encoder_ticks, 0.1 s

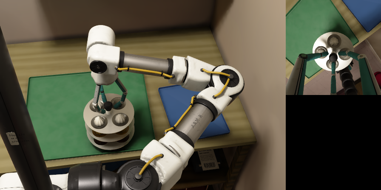R joints 97 47 -75 131 102 -102 -119, 457 -129 186, 0 0 -100, -91 -40 0, 39, tips 0 -26 200, 23 13 200, -22 13 199. Torso joints 293. Base. Camera -328 -182 1164, 64 -6 -76, -8 -100 1
3155,2585,1194,3539,3213,892,700,39,0,-26,200,23,13,200,-22,13,199,293,0,0,2048

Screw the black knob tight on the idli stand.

3136,2581,1217,3538,3210,877,380,37,0,-24,200,21,12,200,-20,12,199,293,0,0,2048
